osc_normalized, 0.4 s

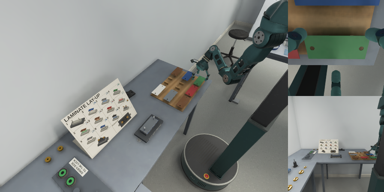R 412 -102 61, 1 1 -100, -32 -95 -1, 103, tips 0 -60 153, 52 30 153, -52 30 153. Base. Camera -84 947 934, 52 -46 -72, -66 -75 -1

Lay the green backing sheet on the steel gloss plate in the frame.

[-0.007, -0.007, -0.038, -0.004, 0.007, 0.001, -0.40, 0.000, 0.000, 0.000, 0.000, 0.000, 0.000, 0.000, 0.000, 0.000, 0.000, 0.000, 0.000]
